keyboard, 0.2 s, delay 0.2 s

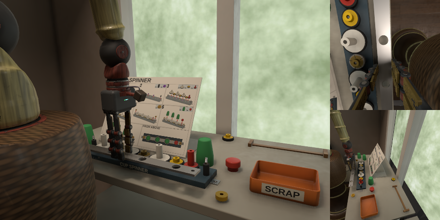R -133 256 659, 0 100 0, -54 0 -84, 33. Camera 338, -1 21 98, 100 4 0

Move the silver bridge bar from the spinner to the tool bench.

> f18 s2 x11
